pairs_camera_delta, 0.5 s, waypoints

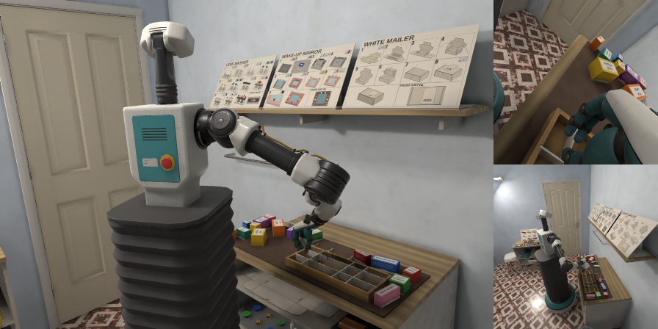R 217 319 1337, 5 97 24, -69 -14 71, 12, tips 15 33 124, 24 61 125, 6 60 125, -10 40 66, -21 39 59. Base. Camera 699, -6 -98 -21

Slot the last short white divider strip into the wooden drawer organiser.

position x=-3 y=-2 z=+3 rotation rx=-0.2 ry=+0.0 rz=-0.1 thumb thumb_x=+0 thumb_y=+0 thumb_z=+0 index index_x=+0 index_y=+0 index_z=+0 middle middle_x=+0 middle_y=+0 middle_z=+0 ring ring_x=+0 ring_y=+0 ring_z=+0 little little_x=+1 little_y=+0 little_z=+0 | base forward=+52 left=+89 turn_left=+0.1
